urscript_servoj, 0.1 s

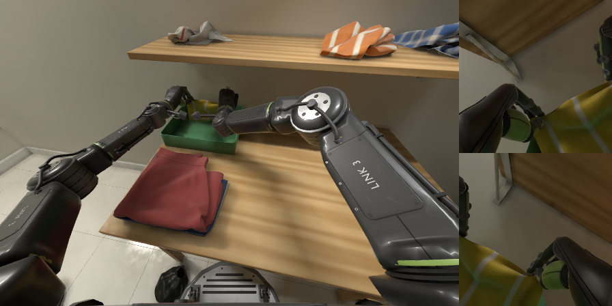R joints 102 -5 -134 61 -163 60 -48, 747 24 136, 79 2 -61, 60 -12 79, 0, tips 9 55 119, 21 48 125, 5 71 124, -12 62 120, -28 59 109. L joints 70 33 -68 62 -12 -8 88, 778 186 132, 73 -31 -61, -61 11 -79, 0, tips 15 -41 123, 24 -53 127, 4 -60 123, -13 -51 122, -27 -53 109. Torso joints 263. Base. Head 0 46. Camera 104 2 473, 69 0 -72, 0 -100 0
servoj([1.7723, -0.0947, -2.3352, 1.0582, -2.8442, 1.0402, -0.8442]) # right
rq_move(255) # right
set_thumb([0.009, 0.055, 0.119]) # right
set_index([0.021, 0.048, 0.125]) # right
set_middle([0.005, 0.071, 0.124]) # right
set_ring([-0.012, 0.062, 0.120]) # right
set_little([-0.028, 0.059, 0.109]) # right
servoj([1.2140, 0.5826, -1.1931, 1.0843, -0.2026, -0.1312, 1.5368]) # left
rq_move(254) # left
set_thumb([0.015, -0.041, 0.123]) # left
set_index([0.024, -0.053, 0.127]) # left
set_middle([0.004, -0.060, 0.123]) # left
set_ring([-0.013, -0.051, 0.122]) # left
set_little([-0.027, -0.053, 0.109]) # left
set_torso([0.263])
set_base([0.000, 0.000, 0.0000])
set_head([-0.0011, 0.8000])

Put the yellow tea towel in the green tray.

servoj([1.7600, -0.0504, -2.2577, 1.1237, -2.8470, 1.0567, -0.9059]) # right
set_thumb([0.018, 0.068, 0.112]) # right
set_index([0.019, 0.032, 0.117]) # right
set_middle([0.004, 0.070, 0.123]) # right
servoj([1.2845, 0.6425, -1.3483, 1.1610, -0.0952, -0.1863, 1.5584]) # left
rq_move(255) # left
set_thumb([0.019, -0.065, 0.111]) # left
set_index([0.019, -0.033, 0.118]) # left
set_middle([0.004, -0.057, 0.122]) # left
set_torso([0.262])
